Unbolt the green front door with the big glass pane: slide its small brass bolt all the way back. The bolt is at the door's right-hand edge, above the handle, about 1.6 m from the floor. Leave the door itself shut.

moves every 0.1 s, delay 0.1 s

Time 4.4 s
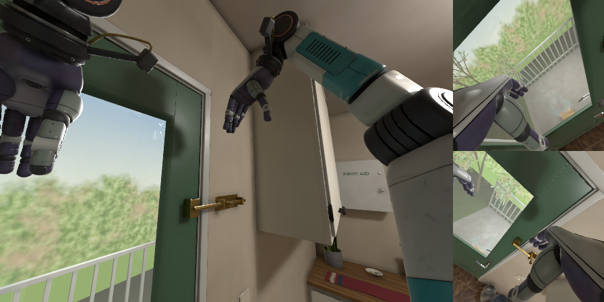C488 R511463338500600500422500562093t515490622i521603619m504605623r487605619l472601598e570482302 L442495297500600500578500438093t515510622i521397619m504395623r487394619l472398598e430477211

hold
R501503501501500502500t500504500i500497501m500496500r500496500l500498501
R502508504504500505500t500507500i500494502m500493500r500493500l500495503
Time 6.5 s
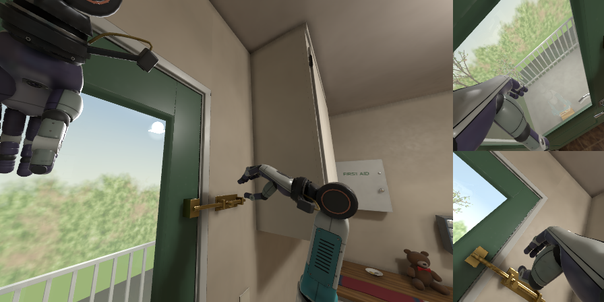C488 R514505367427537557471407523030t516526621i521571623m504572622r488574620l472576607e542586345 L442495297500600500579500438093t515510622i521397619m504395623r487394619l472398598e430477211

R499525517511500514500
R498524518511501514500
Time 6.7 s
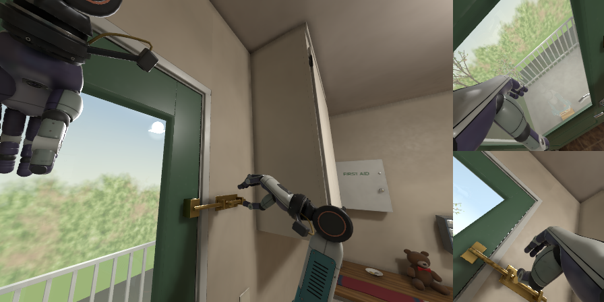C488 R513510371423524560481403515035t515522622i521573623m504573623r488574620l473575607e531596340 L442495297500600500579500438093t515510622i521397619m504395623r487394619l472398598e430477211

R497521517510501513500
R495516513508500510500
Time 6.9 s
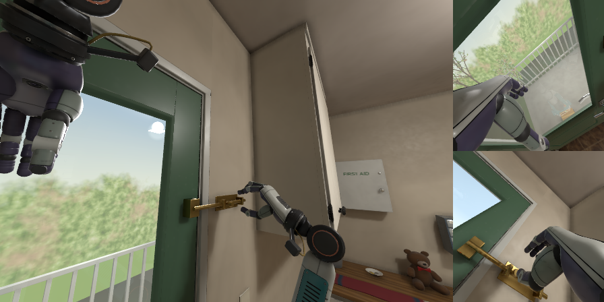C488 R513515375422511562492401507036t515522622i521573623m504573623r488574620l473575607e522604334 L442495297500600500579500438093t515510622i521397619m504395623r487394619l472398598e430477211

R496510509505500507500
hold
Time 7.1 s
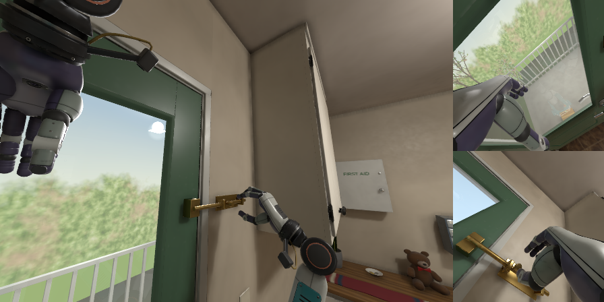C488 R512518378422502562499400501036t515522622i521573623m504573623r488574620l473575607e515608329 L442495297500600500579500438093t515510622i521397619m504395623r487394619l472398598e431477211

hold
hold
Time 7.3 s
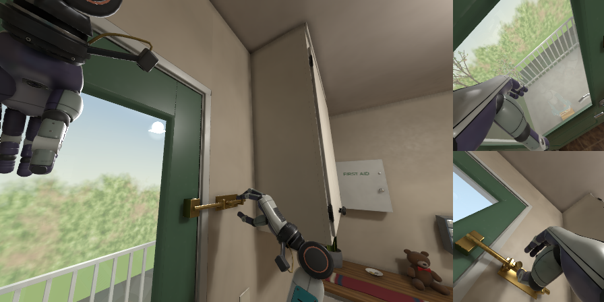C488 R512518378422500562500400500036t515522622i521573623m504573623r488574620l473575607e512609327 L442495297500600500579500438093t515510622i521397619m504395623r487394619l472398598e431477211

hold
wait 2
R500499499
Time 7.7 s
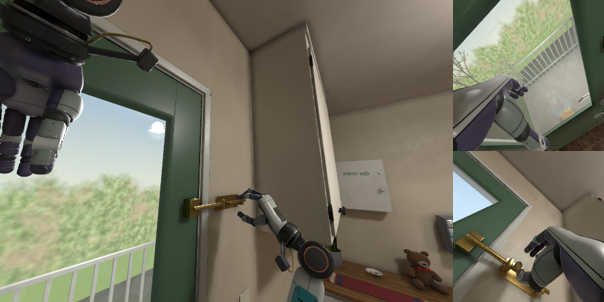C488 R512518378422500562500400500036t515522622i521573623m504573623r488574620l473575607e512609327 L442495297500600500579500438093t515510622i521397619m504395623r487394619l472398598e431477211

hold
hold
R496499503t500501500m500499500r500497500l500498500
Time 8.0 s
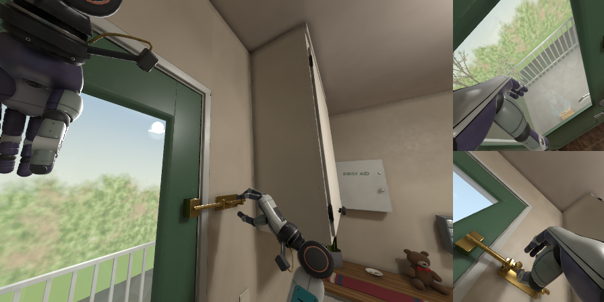C488 R511518378422500562500400501036t515522622i521573623m504573623r488574620l473575607e512609327 L442495297500600500579500438093t515510622i521397619m504395623r487394619l472398598e430477211

R491499507t500504500i500496500m500495500r500495500l500496500
R487500509500499500500t500505500l500496500e490497499
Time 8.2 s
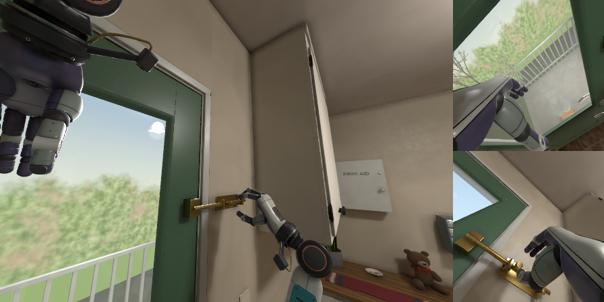C488 R510518379422500562500400500035t515523622i521573623m504573623r488572620l473574607e512609327 L442495297500600500579500438093t515510622i521397619m504395623r487394619l472398598e430477211

R487500510i500496500m500495500r500495500l500496500
R490499508t500504500i500496500m500496500r500496500l500496500
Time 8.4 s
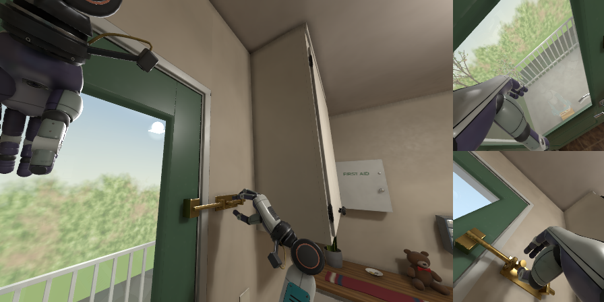C488 R507518381421500562500400500028t515526622i521569623m504569623r488569620l473571607e510609327 L442495297500600500579500438093t515510622i521397619m504395623r487394619l472398598e430477211

R493499505t500504500i500496500m500497500
R497500502t500504499i500498500m500499500
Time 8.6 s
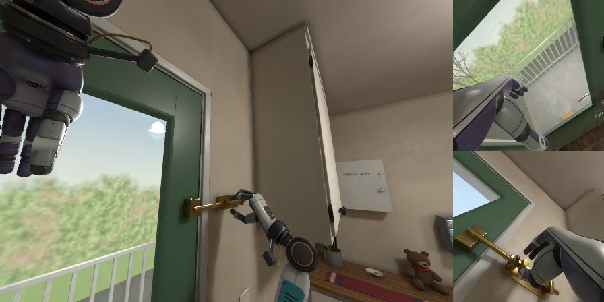C488 R505518383421500562500400501024t515528622i521567623m504566623r488567620l473569607e509608327 L442495297500600500579500438093t515510622i521397619m504395623r487394619l472398598e431477211

Rt499500500m500499500
Rt500501500i500499500
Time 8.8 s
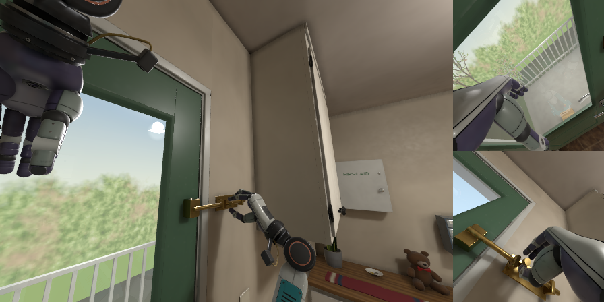C488 R505518383421500562500400500020t515530621i521566623m504566623r488566620l473568607e508608327 L442495297500600500579500438093t515510622i521397619m504395623r487394619l472398598e430477211

Rt500506498i500496499m500498499r500495500l500495500
Rt500501500i500498500m500497500r500496500l500496500
Rt500503501i500497500m500496500r500494500l500496500
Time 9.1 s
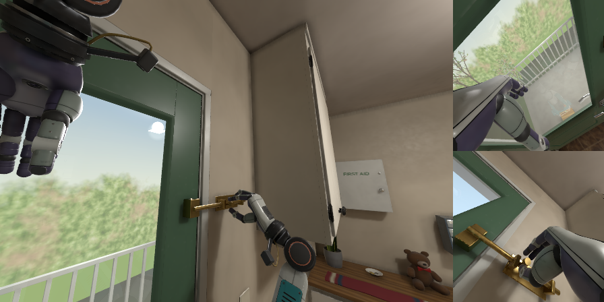C488 R505518383421500562500400500018t515531621i521564623m504565623r488565620l473567607e508608327 L442495297500600500579500438093t515510622i521397619m504395623r487394619l472398598e430477211

Rt500497501m500496500r500494500l500497500
Ri500496499m500496500r500494500l500497500
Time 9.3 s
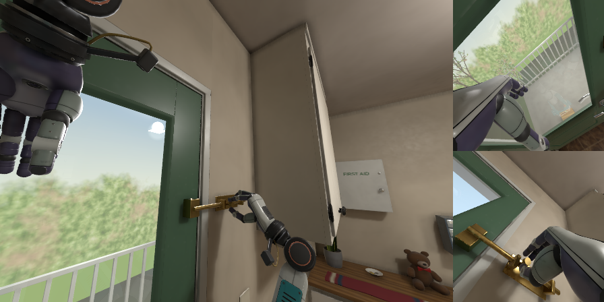C488 R505518383421500562500400500016t515532621i521563623m504563623r488561620l473564607e508608327 L442495297500600500579500438093t515510622i521397619m504395623r487394619l472398598e430477211

Ri500496499m500496500r500494500
Rm500501500r500494500l500498500
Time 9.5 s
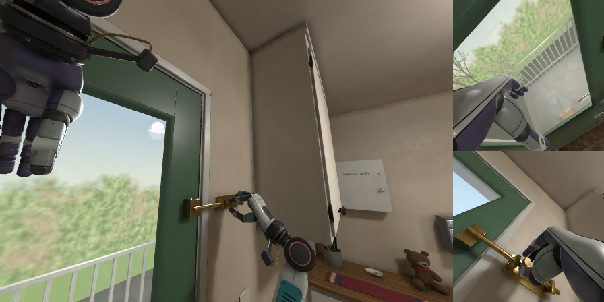C488 R505518383421500562500400500015t515531622i521561622m504561623r488557620l473562607e508608327 L442495297500600500579500438093t515510622i521397619m504395623r487394619l472398598e430477211

Ri500501500m500501500l500498500
Ri500501500l500498500
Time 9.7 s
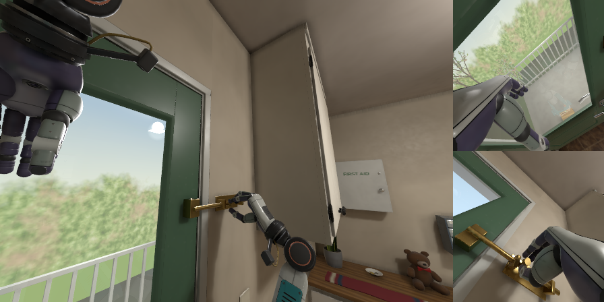C488 R505518383421500562500400500015t515530622i521559622m504560623r488553620l473560607e508608327 L442495297500600500579500438093t515510622i521397619m504395623r487394619l472398598e430477211

Rl500498500
Rl500498500
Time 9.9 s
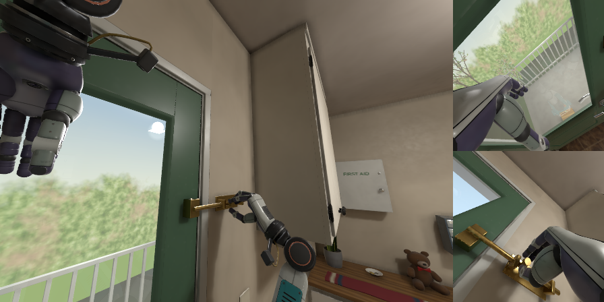C488 R505518383421500562500400500016t515530622i521560622m504561623r488551620l473559607e508608327 L442495297500600500579500438093t515510622i521397619m504395623r487394619l472398598e430477211

Ri500502501l500498500
Rt500508498m500498499r500507500l500502500
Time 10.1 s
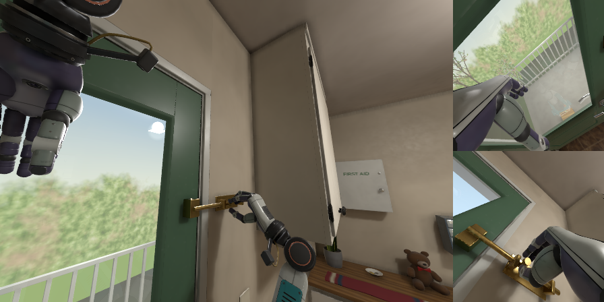C488 R505518383421500562500400500016t515530622i521560622m504561623r488551620l472558607e508608327 L442495297500600500579500438093t515510622i521397619m504395623r487394619l472398598e430477211

Rt500503500i500503501m500498500r500500499l500501500
Rt500505501i500499500m500495500l500497500
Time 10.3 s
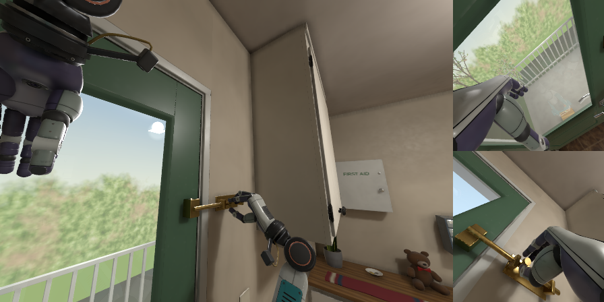C488 R505518383421500562500400500013t515533621i521562623m504561623r488554620l472558607e508608327 L442495297500600500579500438093t515510622i521397619m504395623r487394619l472398598e430477211

Rt500499501i500495499m500501500r500497500l500497500
Rm500501500l500497500
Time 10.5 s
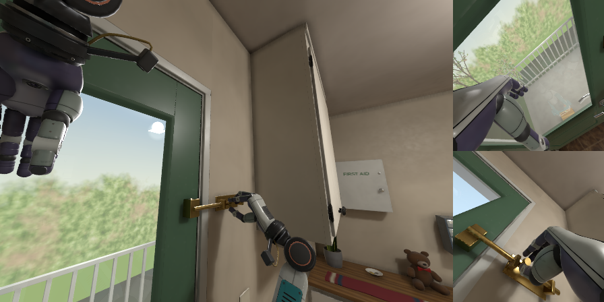C488 R505518383421500562500400500013t515533622i521562623m504560624r488552619l472557607e508608327 L442495297500600500579500438093t515510622i521397619m504395623r487394619l472398598e430477211

Ri500495499l500498500
Rt500503500i500499500m500499500r500502500l500499500
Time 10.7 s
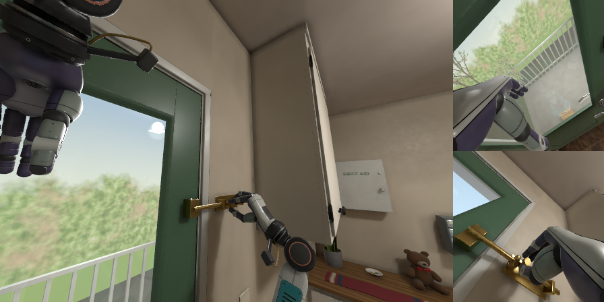C488 R505518383421500562500400500013t515532622i521558622m504561623r488552620l472555607e508608327 L442495297500600500579500438093t515510622i521397619m504395623r487394619l472398598e430477211

Rt501509497i500497499m500497499l500501500
Rt501512497i499496499
Rt501511496i499495498m500497498
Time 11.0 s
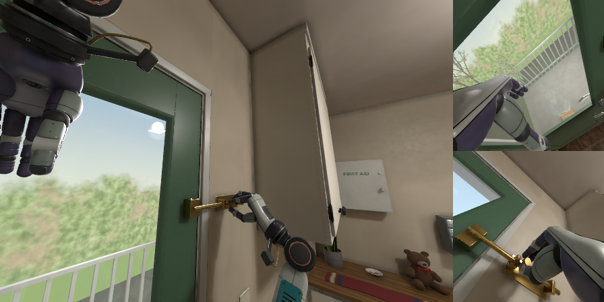C488 R505518383421500562500400500010t515534622i521558622m504560623r488553620l472555607e508608327 L442495297500600500579500438093t515510622i521397619m504395623r487394619l472398598e430477211

R501499500t501512496i499494498m500496498
R503499502t501514495i500493498
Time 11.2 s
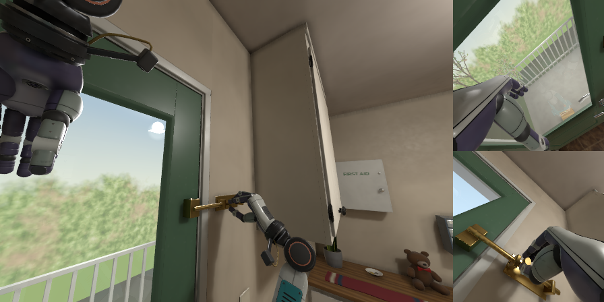C488 R505518383421500562500400501009t515534622i521558622m504560623r488554620l472556607e508608327 L442495297500600500579500438093t515510622i521397619m504395623r487394619l472398598e430477211

R505499505
R509499510t501516494i500492498m501496499
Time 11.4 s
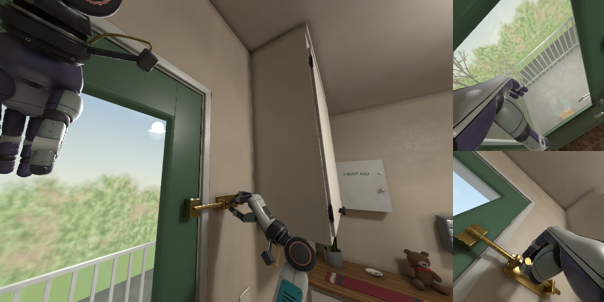C488 R505518384421500561500400500009t516535622i521557622m504560622r488554620l472556607e509608327 L442495297500600500579500438093t515510622i521397619m504395623r487394619l472398598e431477211

R513499515t501517493i499491497m501495498
R515499518t501519492i499490497
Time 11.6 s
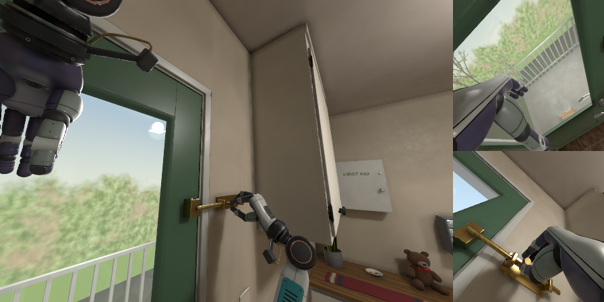C488 R507518386421500561500400501008t516535622i522557622m504559623r488554620l472556607e510608328 L442495297500600500579500438093t515510622i521397619m504395623r487394619l472398598e431477211

R516499520
R516499520e508491511
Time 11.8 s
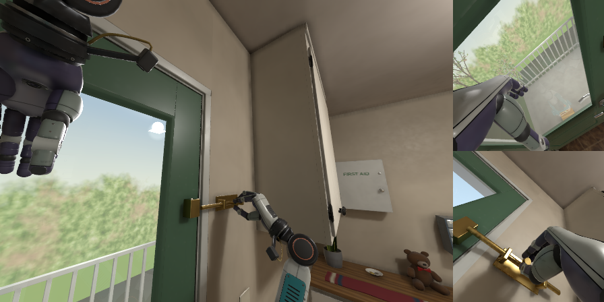C488 R510518390421500561500400501008t516535622i522557622m504559622r488554620l472556607e512606330 L442495297500600500579500438093t515510622i521397619m504395623r487394619l472398598e430477211

R515499518i499491497e507491510
R512499514
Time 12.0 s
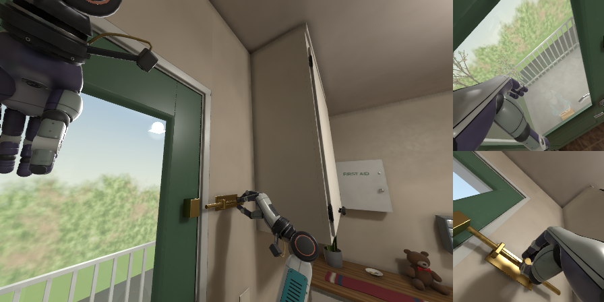C488 R513518394421500561500400500008t516535622i522556621m504559622r488554620l472556607e514604332 L442494297500600500579500438093t515510622i521397619m504395623r487394619l472398598e430477211

R509499511
R507499508
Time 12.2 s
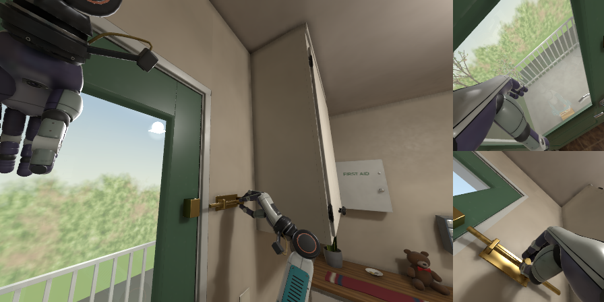C488 R515518397421500561500400501008t516535622i522556621m504559622r488554620l472556607e516603333 L442494297500600500579500438093t515510622i521397619m504395623r487394619l472398598e431477211

R505499505
R504499504
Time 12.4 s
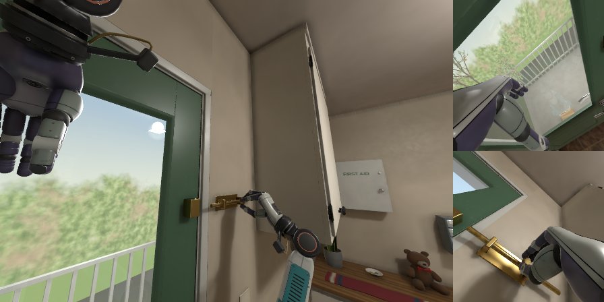C488 R516518398421500561500400500008t517535622i522556621m504559622r488554620l472556607e517602334 L442494297500600500579500438093t515510622i521397619m504395623r487394619l472398598e431477211

hold
hold
R503500503t499510497i499496499m500498500
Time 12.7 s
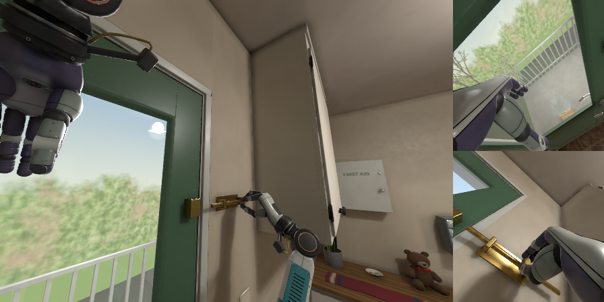C488 R516518398421500561500400500008t517534622i522556621m504558622r488554620l472556607e517602335 L442494297500600500579500438093t515510622i521397619m504395623r487394619l472398598e431477211

R502500502t499500500i499500500m500501500
R501499501t500499500i500501500r500501500l500501500
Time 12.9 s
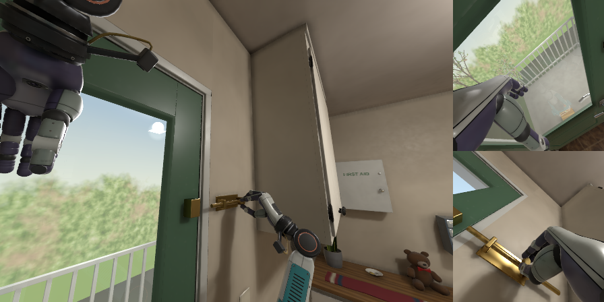C488 R516518398421500561500400500009t517534622i522557622m504559623r488554620l472556607e517602335 L442494297500600500579500438093t515510622i521397619m504395623r487394619l472398598e431477211

R501499500m500501500
R502500500t500500499i500501500m500501500r500502500l500502500
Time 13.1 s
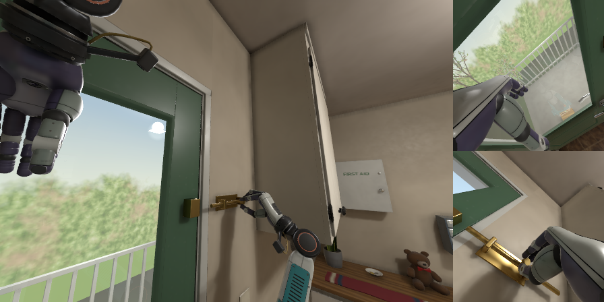C488 R516518397421500561500400500011t517532623i522558622m504559622r488554620l472556607e517602334 L442494297500600500579500438093t515510622i521397619m504395623r487394619l472398598e431477211

R503500498t500500499m500502500r500502500l500502500
R508500493t500496500i500504501m500505500r500506500l500506500
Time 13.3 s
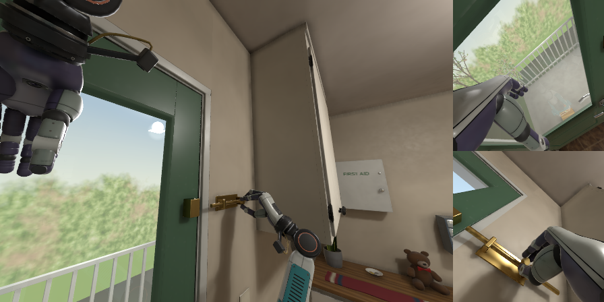C488 R516518397421500562500400501013t517532622i522559622m504560622r488555620l472557608e517603334 L442495297500600500579500438093t515510622i521397619m504395623r487394619l472398598e431477211

R515500489t499493500i500512501m500509500r500510500l500510500
R521499484t499491500i500513501m500511500r500513500l500511500
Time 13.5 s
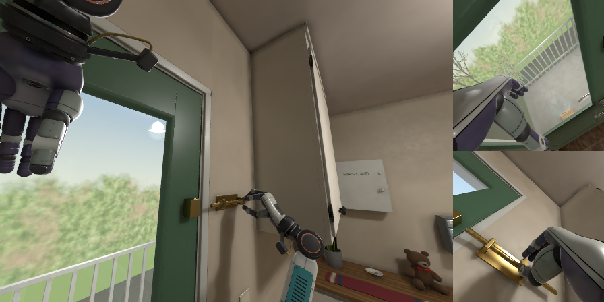C488 R518518395421500562500400500017t517530622i522561623m504563622r488559620l472560608e518603334 L442495297500600500579500438093t515510622i521397619m504395623r487394619l472398598e431477211

R525499480t499490500i499513500m500512500r500514500l499512500e511501501
R526500479t499490500i499511500m500512501l500514499
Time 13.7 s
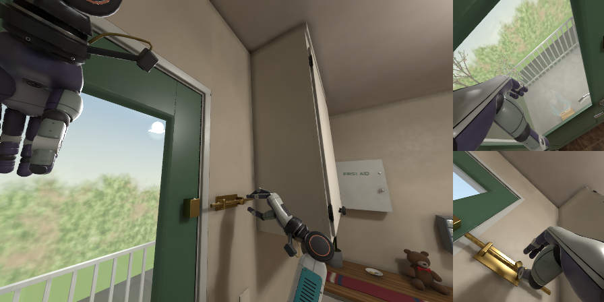C488 R523518392421500562500400500031t516524622i522571624m504571622r487567620l472568608e520603334 L442495297500600500579500438093t515510622i521397619m504395623r487394619l472398598e430477211

R524499480t499492500i500509499m500509500r500511500l500512499
R519499485i500505499m500504500
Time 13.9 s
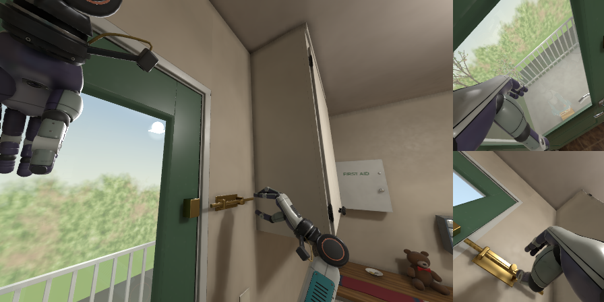C488 R529518387421500562500400500044t515518622i521578624m504578623r487574620l472577607e522604334 L442495297500600500579500438093t515510622i521397619m504395623r487394619l472398598e430477211

R513500490
R507500495i500499499
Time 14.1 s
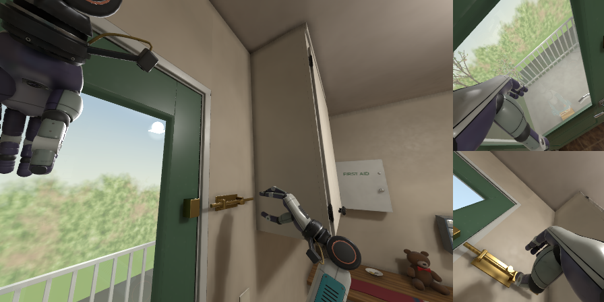C488 R532518384421500562500400500050t515516622i521581623m504581623r487580620l472581607e525604334 L442495297500600500579500438093t515510622i521397619m504395623r487394619l472398598e430477211

hold
R501499498
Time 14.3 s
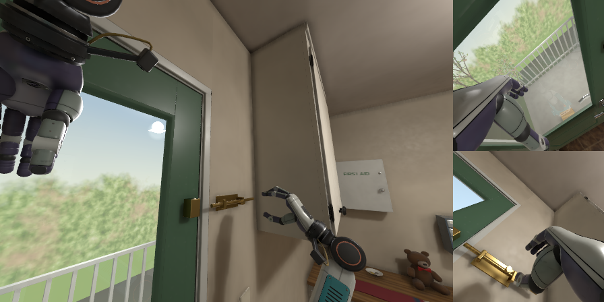C489 R534518384421500562500400501050t515515622i521580623m504580623r487580620l472582606e527604334 L442495297500600500579500438093t515510622i521397619m504395623r487394619l472398598e431477210

L502499498
hold
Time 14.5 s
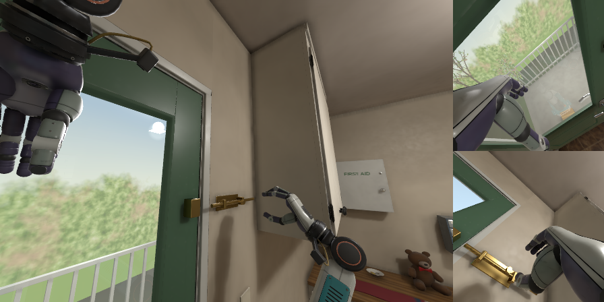C488 R534518383421500562500400500050t515515622i521579623m504580623r487580620l472582606e526604335 L442495297500600500579500438093t515510622i521397619m504395623r487394619l472398598e430477211

hold
L500500501
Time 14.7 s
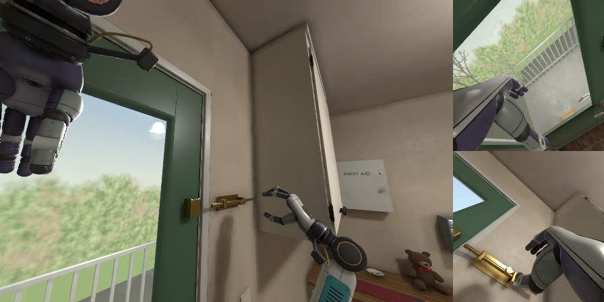C488 R534518383421500562500400500050t515515622i521579623m504580623r487580620l472582606e527604334 L442495297500600500578500438093t515510622i521397619m504395623r487394619l472398598e431477210

hold
hold
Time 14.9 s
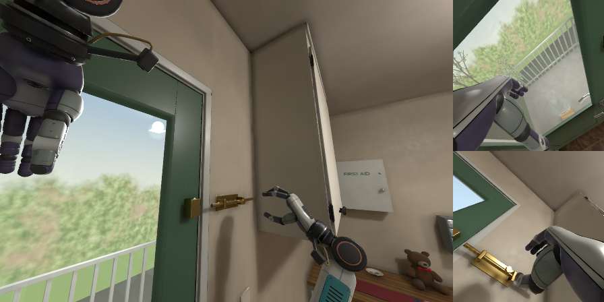C489 R534518384421500562500400501050t515515622i521579623m504580623r487580620l472582606e527604334 L442495297500600500578500438093t515510622i521397619m504395623r487394619l472398598e431477210

hold
R496500501
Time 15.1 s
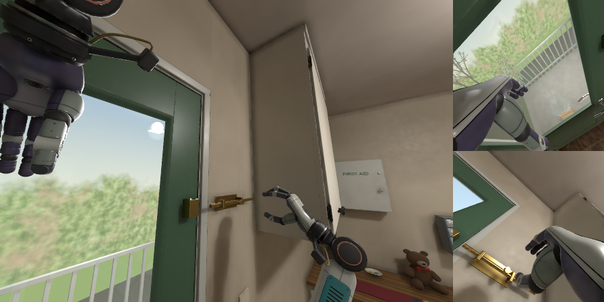C488 R534518384421500562500400500050t515515622i521579623m504580623r487580620l472582606e526604335 L442494297500600500578500438093t515510622i521397619m504395623r487394619l472398598e430477211

hold
L500500499
